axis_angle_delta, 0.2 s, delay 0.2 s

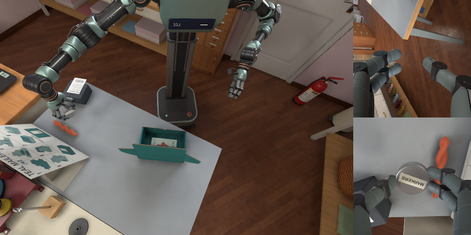R 433 -663 125, 1 -1 -100, 86 -50 1, 41, tips 0 -29 145, 12 28 147, -12 29 147. L 395 239 167, 72 -34 -60, -64 0 -77, 30, tips 0 24 146, 12 -23 147, -12 -23 147. Base. Camera 878 -177 914, -43 10 -90, 9 99 7

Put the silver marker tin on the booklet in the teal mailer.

right position: 1.5 4.6 -0.1; rotation: 0.12 0.18 0.98 11.3; gripper: 2.6; thumb: 0.0 1.3 -0.3; index: 0.0 -1.0 -0.2; middle: 0.0 -1.1 -0.2
left position: 0.0 0.0 0.0; rotation: 0.91 -0.40 0.02 0.1; gripper: 3.0; thumb: 0.0 0.0 0.0; index: 0.0 0.0 0.0; middle: 0.0 0.0 0.0
base: 0.0 0.0 0.0
